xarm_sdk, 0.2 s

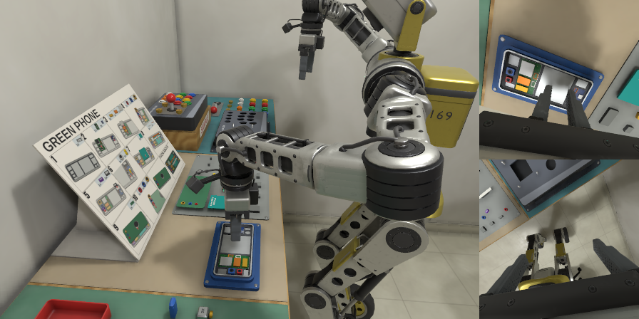R 299 -165 272, 0 0 -100, 0 -100 0, 110. L 314 410 41, 0 1 -100, 43 -90 0, 25. Base. Camera 117 894 496, 32 -82 -47, -93 -37 2
right.set_servo_cartesian([298.9, -165.4, 271.8, -180.0, 0.0, 0.0])
right.set_gripper_position(850)
left.set_servo_cartesian([313.7, 409.9, 41.1, -179.7, -0.1, 25.6])
left.set_gripper_position(193)
base.move(0.0, 0.0, 0.0)

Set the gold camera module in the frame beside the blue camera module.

right.set_servo_cartesian([298.9, -165.4, 271.5, -180.0, 0.0, 0.0])
left.set_servo_cartesian([330.0, 358.3, 41.1, -180.2, 0.0, 29.6])
base.move(-0.1, 0.0, 0.0)
